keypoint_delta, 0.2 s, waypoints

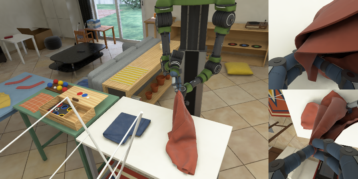R 210 701 1101, 4 86 -51, 52 42 75, 0, tips 0 -6 141, 12 7 144, -12 7 145. L 278 998 1141, 19 69 -70, -79 -31 -52, 0, tips 0 6 142, 12 -7 144, -12 -6 144. Base. Camera 1852, -5 52 85, 100 9 0

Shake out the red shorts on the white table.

R485498497501504506500503506t500520488i500484492m500483490 L522486499494497496494498495t500481489i500517492m500516492
